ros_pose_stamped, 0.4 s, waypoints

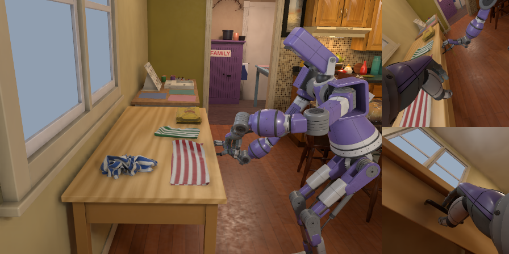R 622 -259 709, 96 -1 -28, 28 -1 96, 31, tips 15 24 124, 21 70 126, 4 70 125, -12 70 122. L 566 216 883, 1 -4 -100, -18 98 -4, 30, tips 15 -24 124, 21 -70 125, 4 -69 125, -13 -70 121. Base. Camera 808 1600 1450, -2 -95 -30, -100 2 2
right_pose: {position: {x: 0.6222, y: -0.2586, z: 0.7091}, orientation: {x: 0.567, y: 0.562, z: 0.425, w: 0.426}}
right_gripper: {position: 0.0309}
right_thumb: {thumb_x: 0.0151, thumb_y: 0.0239, thumb_z: 0.1242}
right_index: {index_x: 0.0213, index_y: 0.0697, index_z: 0.1255}
right_middle: {middle_x: 0.0039, middle_y: 0.0700, middle_z: 0.1251}
right_ring: {ring_x: -0.0122, ring_y: 0.0703, ring_z: 0.1216}
left_pose: {position: {x: 0.5660, y: 0.2158, z: 0.8830}, orientation: {x: -0.093, y: 0.995, z: -0.022, w: 0.003}}
left_gripper: {position: 0.0303}
left_thumb: {thumb_x: 0.0147, thumb_y: -0.0242, thumb_z: 0.1244}
left_index: {index_x: 0.0211, index_y: -0.0695, index_z: 0.1254}
left_middle: {middle_x: 0.0040, middle_y: -0.0695, middle_z: 0.1252}
left_ring: {ring_x: -0.0128, ring_y: -0.0700, ring_z: 0.1213}
base: {forward: 0.0000, left: 0.0000, turn_left: 0.000}

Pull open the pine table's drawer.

right_pose: {position: {x: 0.6302, y: -0.2585, z: 0.7091}, orientation: {x: 0.569, y: 0.564, z: 0.423, w: 0.424}}
right_gripper: {position: 0.0306}
right_thumb: {thumb_x: 0.0150, thumb_y: 0.0233, thumb_z: 0.1242}
right_index: {index_x: 0.0213, index_y: 0.0687, index_z: 0.1255}
right_middle: {middle_x: 0.0038, middle_y: 0.0700, middle_z: 0.1251}
right_ring: {ring_x: -0.0122, ring_y: 0.0712, ring_z: 0.1217}
left_pose: {position: {x: 0.5658, y: 0.2158, z: 0.8830}, orientation: {x: -0.093, y: 0.995, z: -0.023, w: 0.003}}
left_gripper: {position: 0.0302}
left_thumb: {thumb_x: 0.0149, thumb_y: -0.0249, thumb_z: 0.1244}
left_index: {index_x: 0.0211, index_y: -0.0686, index_z: 0.1254}
left_middle: {middle_x: 0.0041, middle_y: -0.0687, middle_z: 0.1251}
left_ring: {ring_x: -0.0128, ring_y: -0.0701, ring_z: 0.1212}
base: {forward: 0.0001, left: 0.0001, turn_left: 0.000}
